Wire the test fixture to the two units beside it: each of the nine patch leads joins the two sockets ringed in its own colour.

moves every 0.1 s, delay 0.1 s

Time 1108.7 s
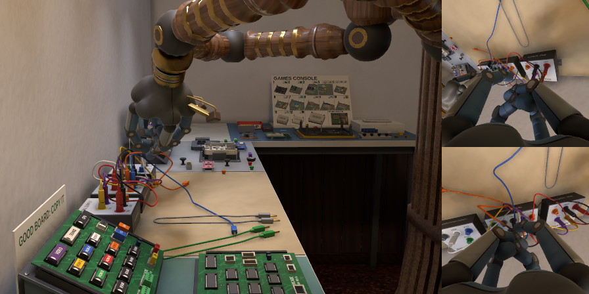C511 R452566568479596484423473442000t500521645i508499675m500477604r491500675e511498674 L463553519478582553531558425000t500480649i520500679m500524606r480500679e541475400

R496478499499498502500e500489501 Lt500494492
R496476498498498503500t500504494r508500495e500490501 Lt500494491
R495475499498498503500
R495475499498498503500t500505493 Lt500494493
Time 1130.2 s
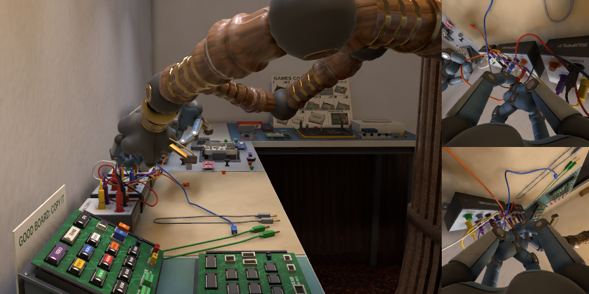C511 R466562574478559422504421439000t500522646i510500673m500477604r491500673e557549695 L448568543466564569525577441000t500480648i513500676m500524606r487500675e527492411

R511496496501506505500t500503496
R511496495501506504500e508501503
R511496495502505504500t500504495
R511496495501505505500
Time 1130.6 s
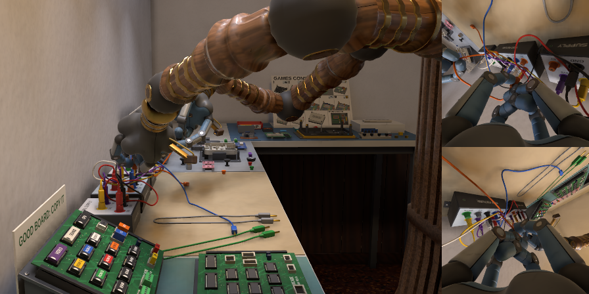C511 R470561573467559426503423437000t500521646i510500673m500476604r491500673e562549697 L448568543465564569525577441000t500480648i513500676m500525606r487500675e527492411

R511497496501505505500t500504494
R509497497501504504500
R505498498t500505494
hold
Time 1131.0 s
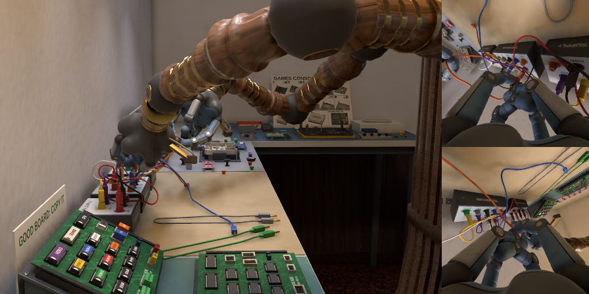C511 R473560572460558429504423436000t500521646i510500673m500476603r491500673e566552697 L448568543465564569525577441000t500480647i513500676m500524606r487500675e527492411

R501499499500500500500t500505494
Rt500504495
Rt500503495
hold
